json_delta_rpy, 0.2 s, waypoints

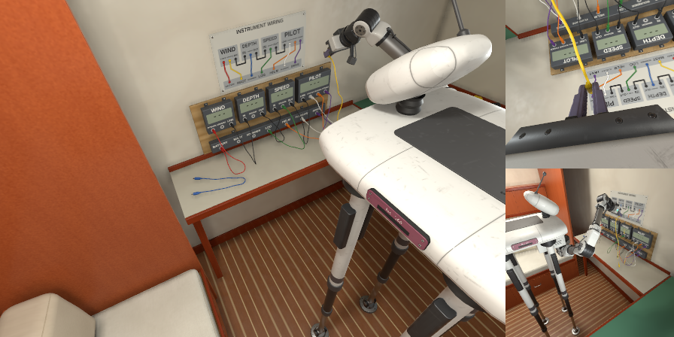R 697 -177 1281, 77 1 -64, 0 100 1, 12. Base. Camera -185 524 1705, 69 -24 -68, -42 -90 -11

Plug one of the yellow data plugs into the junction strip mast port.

{"arm": {"position": {"x": -3.6, "y": 57.3, "z": 0.1}, "rotation": {"roll": 0.1, "pitch": 0.0, "yaw": 0.1}, "grip": 0.00}}
